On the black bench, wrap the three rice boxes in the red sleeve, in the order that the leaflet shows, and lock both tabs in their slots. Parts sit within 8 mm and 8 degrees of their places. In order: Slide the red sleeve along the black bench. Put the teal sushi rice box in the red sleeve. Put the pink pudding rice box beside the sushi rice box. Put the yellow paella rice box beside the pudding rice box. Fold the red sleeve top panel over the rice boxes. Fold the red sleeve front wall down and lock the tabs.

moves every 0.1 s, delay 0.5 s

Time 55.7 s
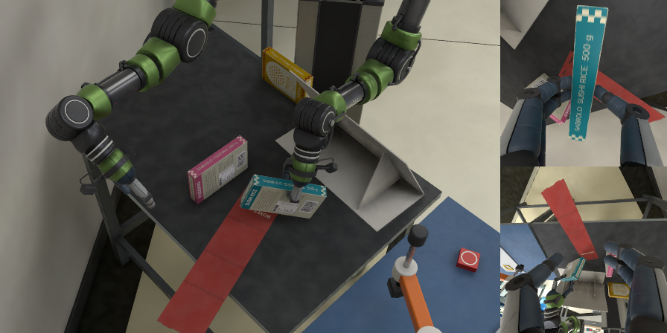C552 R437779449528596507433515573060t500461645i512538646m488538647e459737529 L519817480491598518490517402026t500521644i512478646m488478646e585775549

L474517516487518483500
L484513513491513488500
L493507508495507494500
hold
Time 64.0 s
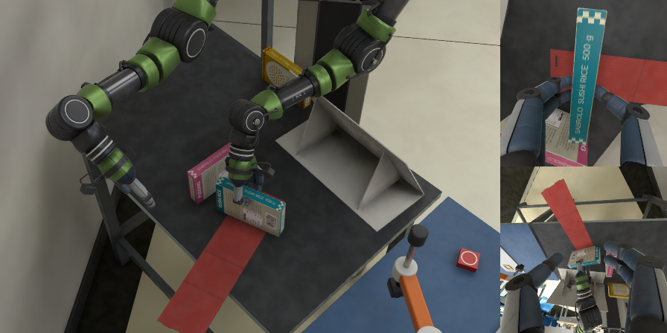C552 R437779449528596507433515573060t500461645i512538646m488538647e459737529 L498833486518598499453508412027t500522645i512478646m488478646e568767550

L501485501t500502500
L501474501t500503501i500499500m500499500
L501467501i500499500
L501472501i500499500
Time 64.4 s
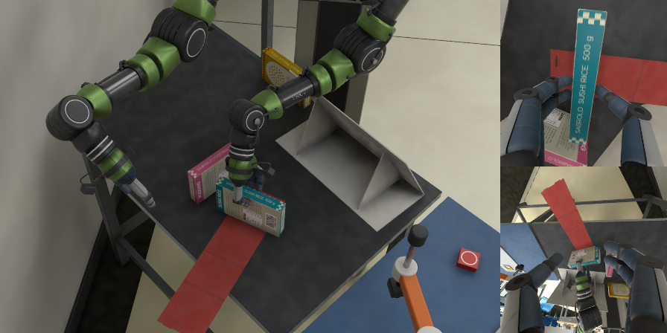C552 R437779449528596507433515573060t500461645i512538646m488538647e459736529 L498833486518598499453508412033t500525645i512475646m488475646e568767550

Lm500499500
hold
hold
hold
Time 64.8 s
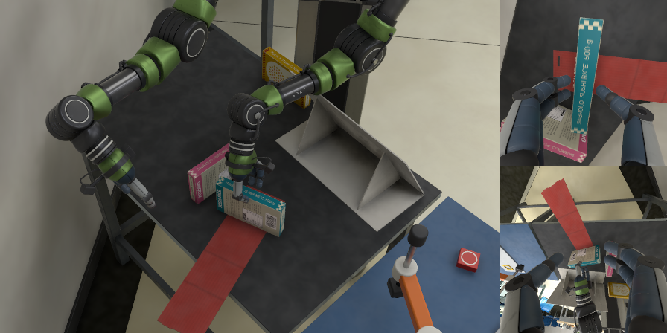C552 R437779449528596507433515573060t500461645i512538646m488538647e459736529 L498824486517598499453507412038t500528645i512473647m488473646e569767551

R508509513 L506498485502498500500
R514518525500499501500 L511496468506497500500
R522530539501499502500 L517494448509495501500
R526535547502499503500 L521492438511494502500
R530538552502500504500 L526490433512493502500
